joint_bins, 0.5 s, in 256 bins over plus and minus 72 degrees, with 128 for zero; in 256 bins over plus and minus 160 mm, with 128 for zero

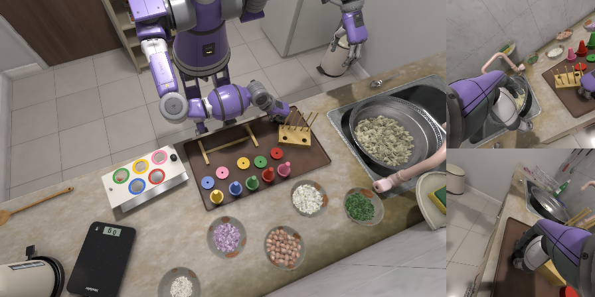R joints 82 8 -90 97 53 -53 19, 366 187 23, 0 1 -100, 27 96 1, 15, tips 14 31 124, 24 61 125, 6 61 124, -10 40 61. L joints 84 113 -52 131 -89 63 -151, 333 401 267, 0 0 -100, -100 -7 0, 60, tips 15 -9 124, 24 -85 126, 6 -85 125, -10 -40 66. Torso joints 493. Base. Camera 806 -199 855, -42 13 -90, 34 94 -2

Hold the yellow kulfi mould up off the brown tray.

136 128 137 137 133 114 140 1 128 128 128 128 128 128 128 128 128 128 128 125 123 110 130 128 127 126 141 161 128 128 128 128 128 128 128 128 128 128 128 128 128 128 128 128
